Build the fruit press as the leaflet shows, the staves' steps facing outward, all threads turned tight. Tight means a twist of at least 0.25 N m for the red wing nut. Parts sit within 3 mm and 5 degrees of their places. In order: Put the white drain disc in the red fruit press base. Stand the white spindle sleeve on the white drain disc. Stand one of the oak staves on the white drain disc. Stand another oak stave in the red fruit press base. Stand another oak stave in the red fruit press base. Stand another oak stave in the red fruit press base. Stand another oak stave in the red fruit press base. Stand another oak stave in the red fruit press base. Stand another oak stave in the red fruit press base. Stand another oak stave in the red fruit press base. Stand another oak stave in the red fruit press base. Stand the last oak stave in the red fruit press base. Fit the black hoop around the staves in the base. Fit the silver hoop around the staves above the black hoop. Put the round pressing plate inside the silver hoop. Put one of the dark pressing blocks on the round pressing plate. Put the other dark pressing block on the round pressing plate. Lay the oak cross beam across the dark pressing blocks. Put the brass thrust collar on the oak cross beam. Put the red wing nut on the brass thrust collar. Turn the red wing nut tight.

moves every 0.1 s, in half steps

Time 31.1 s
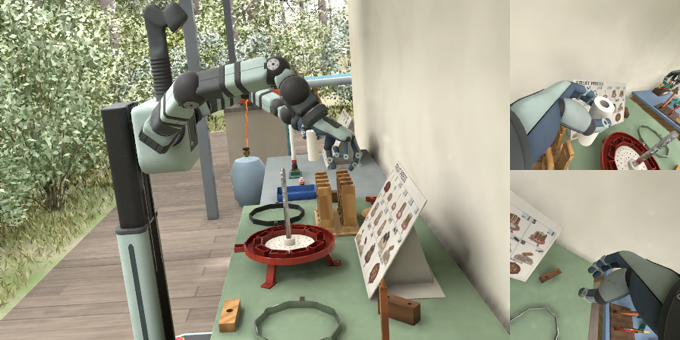C514 R546573544500600500590500457030t513518605i520561605m505561605r492533556e459523577 L538577678479535409403500523028t512482604i520442605m505441605r492464547e484543784

L448462389500524500500
L446464388500524500500
L448464389500522500500
L448464389499520497500
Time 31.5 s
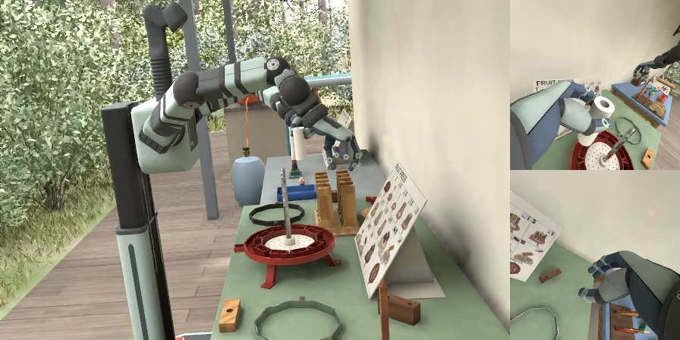C514 R546573544500600500590500457030t513518605i520561605m505561605r492533556e459523577 L526570653462535414408500540028t512482604i520442605m505441605r492464547e492537767

L448464389499518497500
L449466396500516500500
L453474407500514500500e514494415
L464486428500508500500e511506434
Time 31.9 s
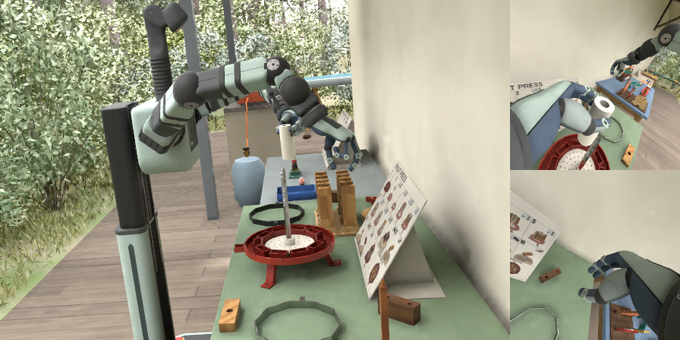C514 R546573544500600500590500457030t513518605i520561605m505561605r492533556e459523577 L515564630452536420414500552028t512482604i520442605m505441605r492464547e496533748

L475498452500504500500e506508452
L485508477498502499500e505508469
L492512494498502499500e504510488
hold
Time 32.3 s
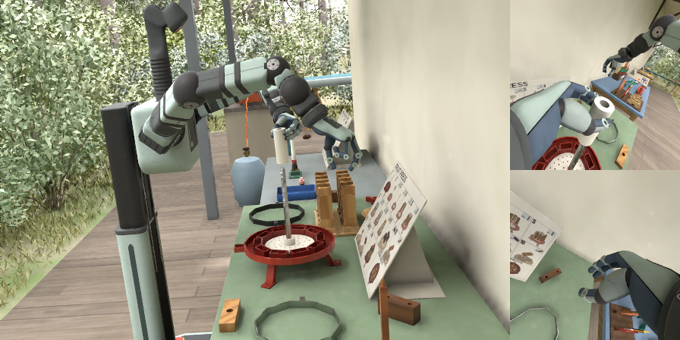C514 R546573544500600500590500457030t513518605i520561605m505561605r492533556e459523577 L512565623450535421416500554028t512482604i520442605m505441605r492464547e497534742

hold
L497498501
hold
Lt503480495
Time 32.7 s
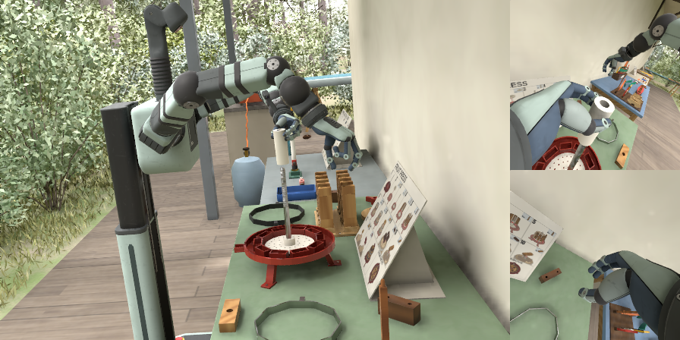C514 R546573544500600500590500457030t513518605i520561605m505561605r492533556e459523577 L512565623450535421416500554028t512482604i520442605m505441605r492464547e497535742

hold
hold
hold
L498498504
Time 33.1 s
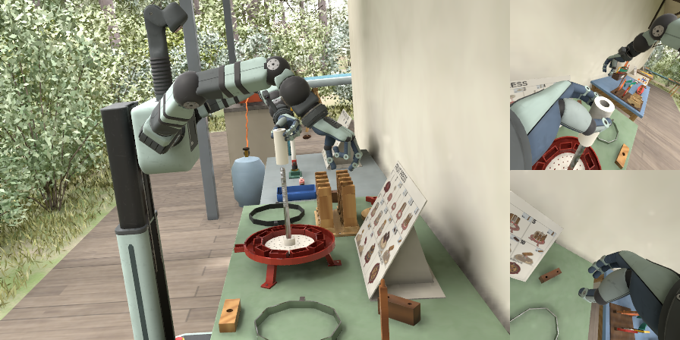C514 R546573544500600500590500457030t513518605i520561605m505561605r492533556e459523577 L512565623450535421416500554028t513482604i520442605m505441605r492464547e497535742

L497498505
hold
hold
hold
L496504503
